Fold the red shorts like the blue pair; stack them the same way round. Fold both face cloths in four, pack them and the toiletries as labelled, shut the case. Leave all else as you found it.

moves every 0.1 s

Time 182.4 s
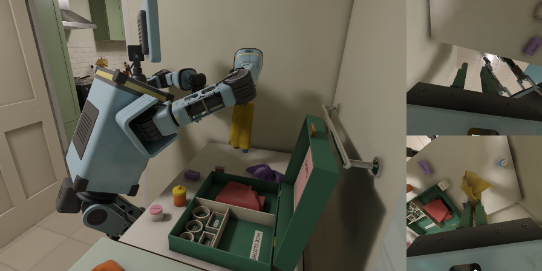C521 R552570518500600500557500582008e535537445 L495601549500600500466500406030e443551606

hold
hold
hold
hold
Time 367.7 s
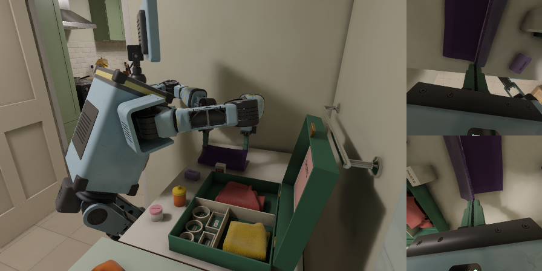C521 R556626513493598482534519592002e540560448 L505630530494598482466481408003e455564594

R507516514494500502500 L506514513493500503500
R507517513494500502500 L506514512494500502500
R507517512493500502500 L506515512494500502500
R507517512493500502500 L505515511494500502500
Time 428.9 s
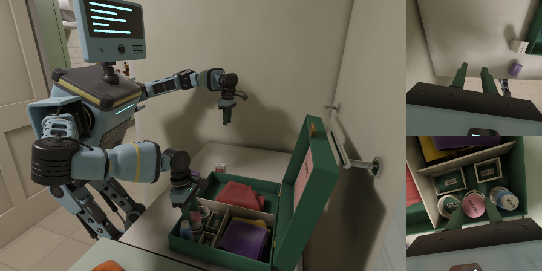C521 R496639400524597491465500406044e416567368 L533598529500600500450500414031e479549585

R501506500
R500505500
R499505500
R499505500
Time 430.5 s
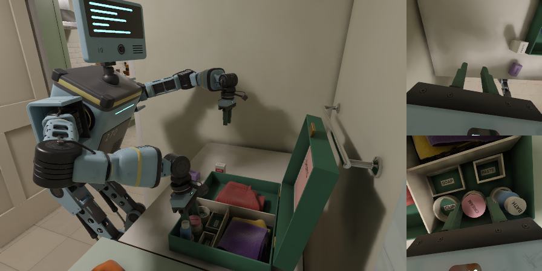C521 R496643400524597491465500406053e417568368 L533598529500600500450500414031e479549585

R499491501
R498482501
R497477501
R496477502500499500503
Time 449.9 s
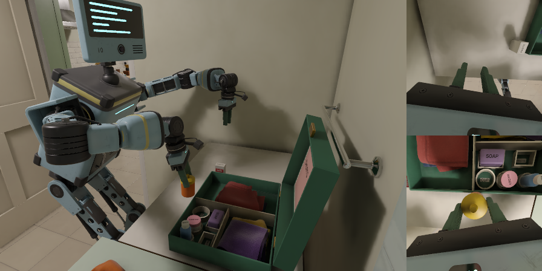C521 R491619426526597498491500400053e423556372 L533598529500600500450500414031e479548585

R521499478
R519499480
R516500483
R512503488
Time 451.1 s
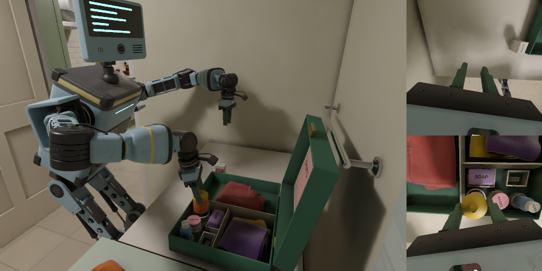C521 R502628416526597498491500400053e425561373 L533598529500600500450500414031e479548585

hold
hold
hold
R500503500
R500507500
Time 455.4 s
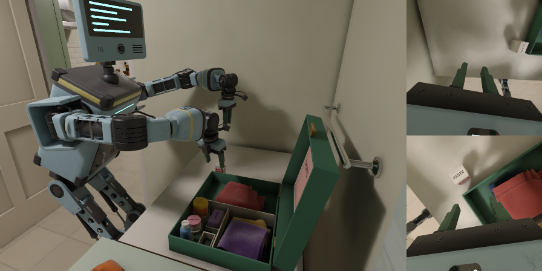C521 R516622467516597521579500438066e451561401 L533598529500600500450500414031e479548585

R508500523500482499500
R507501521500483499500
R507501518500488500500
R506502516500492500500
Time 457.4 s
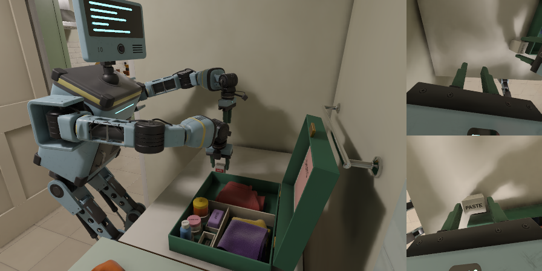C521 R522637485508597525595500468056e460572421 L533598529500600500450500414031e479548585

hold
R500501500
hold
R500500500500500500497
R500500500500500500496
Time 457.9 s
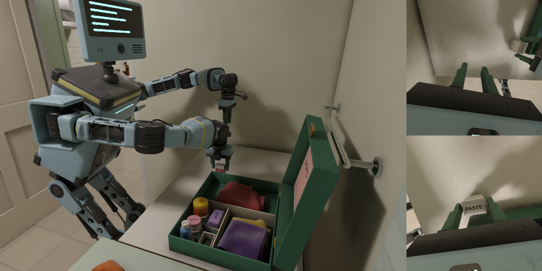C521 R523638485508597525595500468052e460573421 L533598529500600500450500414031e479548585

hold
R500500500500500500497
hold
R500500500500500500497
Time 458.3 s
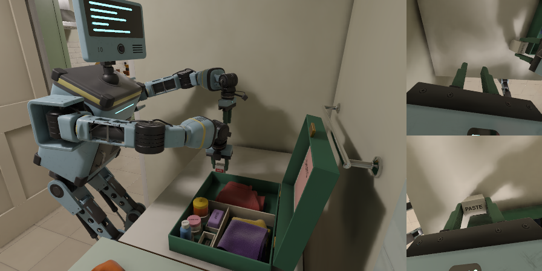C521 R522638485508597525595500468046e460573421 L533598529500600500450500414031e479548585

hold
R500500500500500500497
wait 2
R500500500500500500497
hold
R500500500500500500496
R500500500500500500508
R500499500
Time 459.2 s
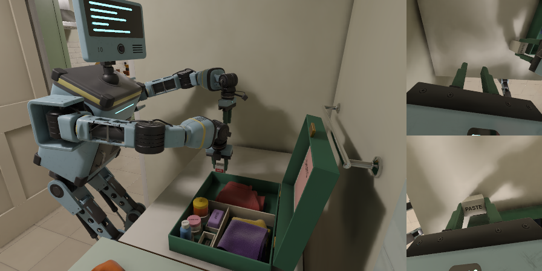C521 R522638485508597525595500468043e460573421 L533598529500600500450500414031e479548585

R500491500
R501483501
R501478501
R500477500
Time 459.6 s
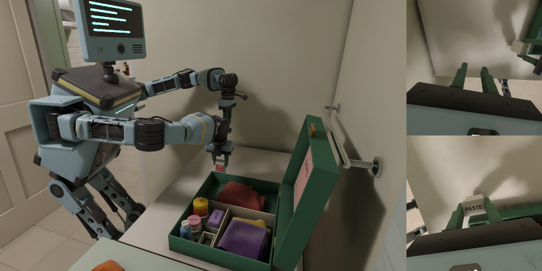C521 R523631486508597524595500468043e460570421 L533598529500600500450500414031e479548585

R500473494500503500500
R500471488500506500500
R499474481500507500500
R498480476500508500500e493486480
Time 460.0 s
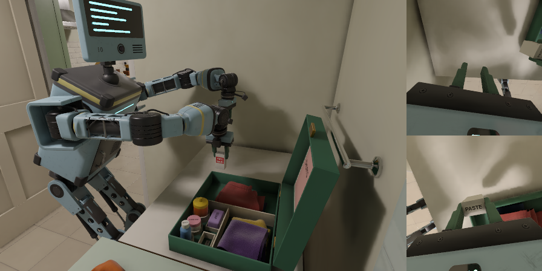C521 R523620481510597524592500461043e458564416 L533598529500600500450500414031e479548585

R498488475500511500500e492487480
R498495475500514501500
R499497473500515501500
R498500471500516501500
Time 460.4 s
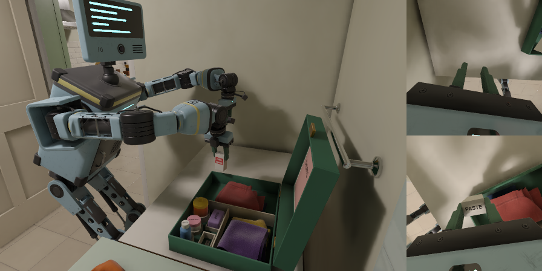C521 R522616469514597521583500444043e455560407 L533598529500600500450500414031e479548585

R498499469500516500500
R498499468500515500500
R498499467500515500500
R498499467500516500500
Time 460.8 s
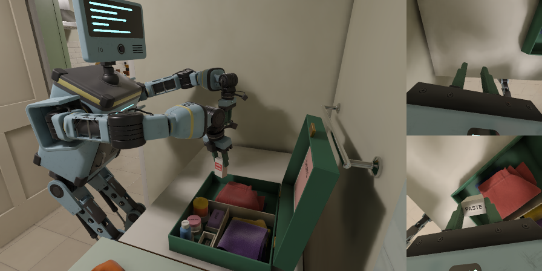C521 R521616455519597517567500426043e449558398 L533598529500600500450500414031e479548585

R498499466500516500500
R497500465500515500500
R496500464500515500500
R496500464500516500500
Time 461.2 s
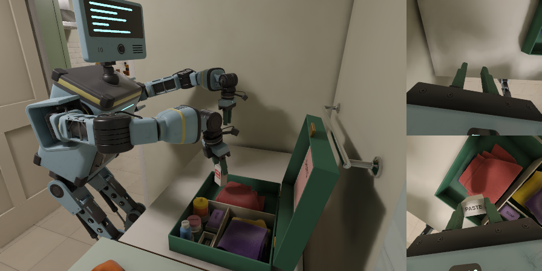C521 R520616439523597512547500412043e443558389 L533598529500600500450500414031e479548585

R495499465500516501500e486496485
R494500465500515501500e485496485
R494500466500515500500e484496485
R493500466500515500500
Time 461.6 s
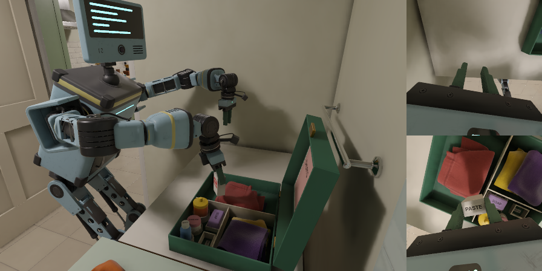C521 R518616424525597507525500403043e436557382 L533598529500600500450500414031e479548585

R491499465499515500500
R489501464499516500500
R489502463500516500500
R489503462500515501500
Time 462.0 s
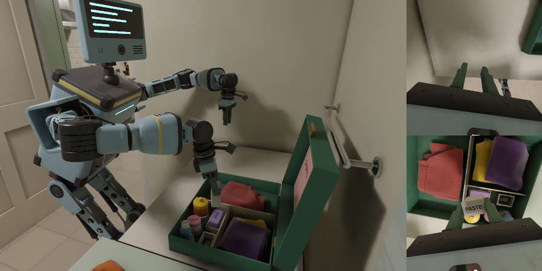C521 R514616408526596500501500400043e428557376 L533598529500600500450500414031e479548585

R489504462500515501500
R489504464500515500500
R489505470500515500500
R491506475500514500500
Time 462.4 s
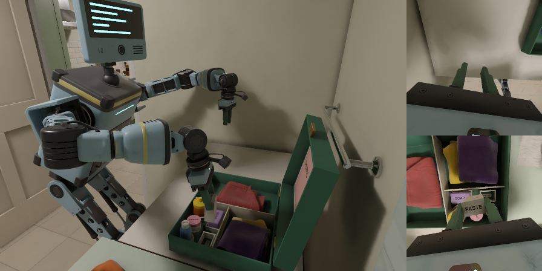C521 R509618392525597494478500402043e421559371 L533598529500600500450500414031e479548585

R493508480500510500500e491500495
R495511484500506500500
R496513489500504500500
R497514492500503500500
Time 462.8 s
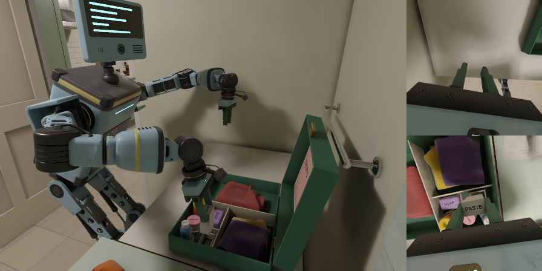C521 R507623385524597492467500406043e419560369 L533598529500600500450500414031e479548585

R499511496
R500510499
R500509501
R500507501
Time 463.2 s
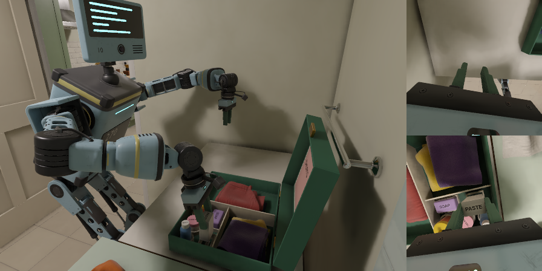C521 R506627384524597491466500406043e419562369 L533598529500600500450500414031e479548585

hold
R500501500
hold
hold
R501504499
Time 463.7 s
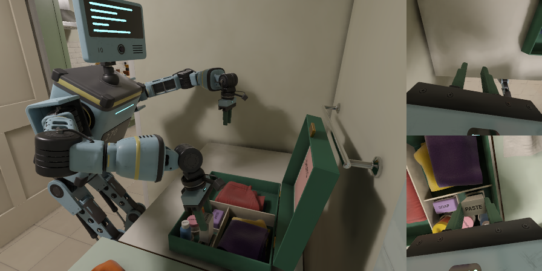C521 R506628384525597491466500406043e419562369 L533598529500600500450500414031e479548585

R501507499500501500500
R501508499
R500506500
R500505500
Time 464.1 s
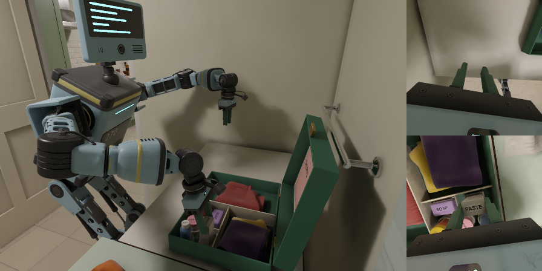C521 R507631384524597491465500406043e419563369 L533598529500600500450500414031e479548585

R500505500
R500506500
R500506500
R500506500
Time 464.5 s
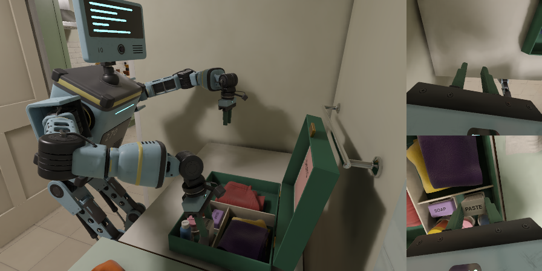C521 R507634384524597491465500406043e420564369 L533598529500600500450500414031e479548585

R500506500
hold
R500501500
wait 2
R500500500500500500512
hold
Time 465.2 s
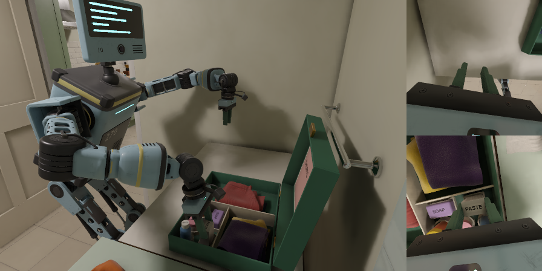C521 R507635384525597491465500406043e420565369 L533598529500600500450500414031e479548585

hold
hold
hold
hold
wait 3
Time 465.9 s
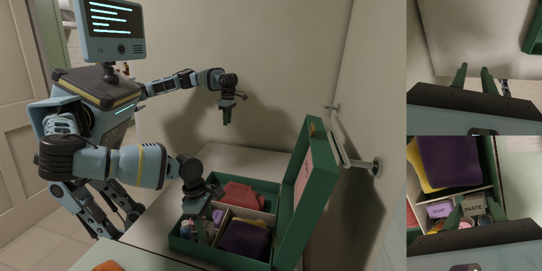C521 R507635384525597491465500406055e420565369 L533598529500600500450500414031e479548585

R497491501
R495482502
R496478502
R497478502500500500504
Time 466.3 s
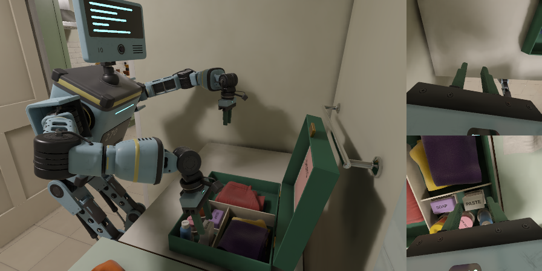C521 R505629384525596491465500406055e418563368 L533598529500600500450500414031e479548585

R501475502499500497500e494488498
R504473503497500493503
R507471505496500491500
R509470507497500491504
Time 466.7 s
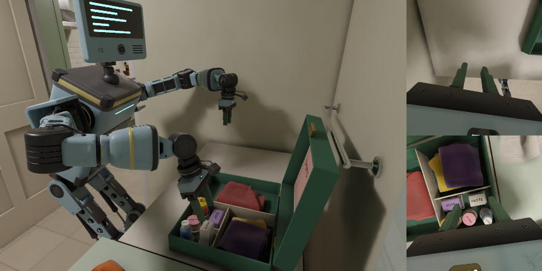C521 R507617386533594487465500406062e415559367 L533598529500600500450500414031e479548585

R511469509497499491500
R512468510496500490504
R515467511496500489500
R519466511496500488504
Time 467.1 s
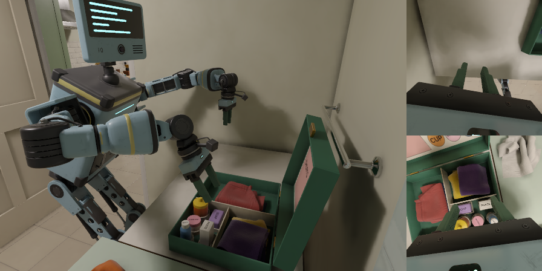C521 R512603390547587483465500406070e415555368 L533598529500600500450500414031e479548585

R524465512495500488500e509487507
R527465513495500487504e514487510
R531464515495500487500e516487512
R531466515495500488500
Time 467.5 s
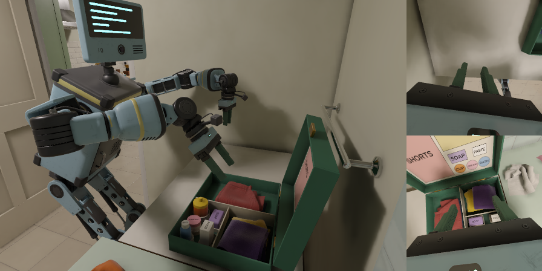C521 R524588396563574477465500406078e420550372 L533598529500600500450500414031e479548585

R520477510497500492500
hold
R500500499
hold
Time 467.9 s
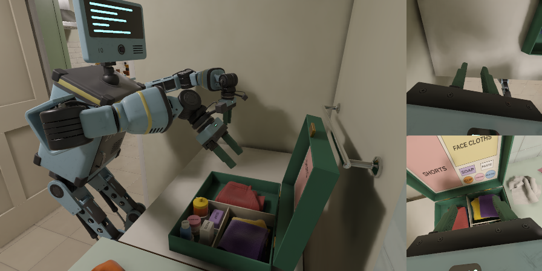C521 R529582398568569475465500406078e424548374 L533598529500600500450500414031e479548585

hold
hold
R500501500
R500501500
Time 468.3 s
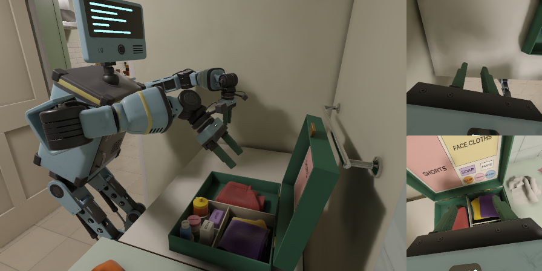C521 R529582399568569475465500406078e424548374 L533598529500600500450500414031e479548585

hold
hold
R517482505498500495503
R533464508496500489505
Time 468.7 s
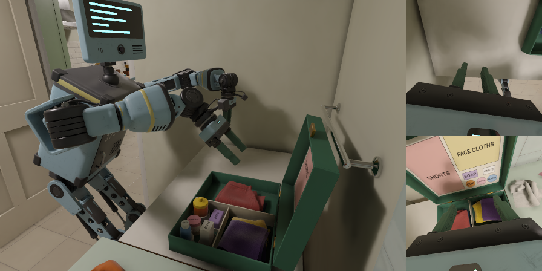C521 R534577400571565474466500406083e425548376 L533598529500600500450500414031e479548585

R538459509495500486500
R536463507494500486503e518490518
R533469504494500486500
R531474502495500486500
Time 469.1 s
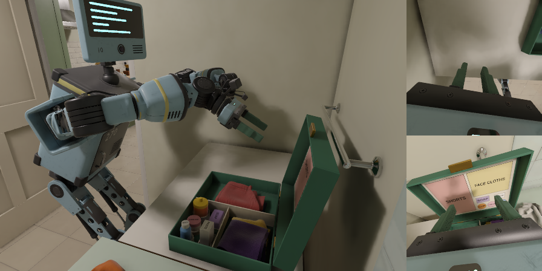C521 R549562403583547469466500406086e433544384 L533598529500600500450500414031e479548585

R529482501496500489500
R527486500497500491500
R526488499497500492500
R525489497497500493504
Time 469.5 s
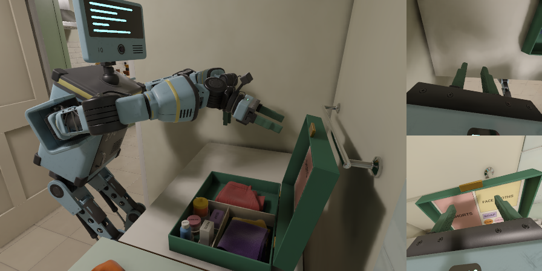C521 R561555403588534468466500406086e440545390 L533598529500600500450500414031e479548585

R523493496497500493500
R520495496498500493500e511504512
R512497498499500495500e505501507
hold
